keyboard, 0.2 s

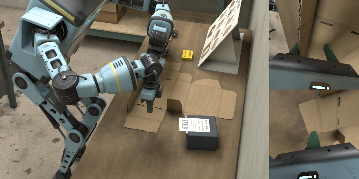R 62 1031 1250, 1 100 3, 29 -3 96, 0. L 57 1097 1530, -22 95 -21, 95 16 -26, 71. Base. Camera 1119, 0 60 80, 100 0 0

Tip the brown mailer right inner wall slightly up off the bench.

R> a30 f15 s27 k3 j1 L> x1
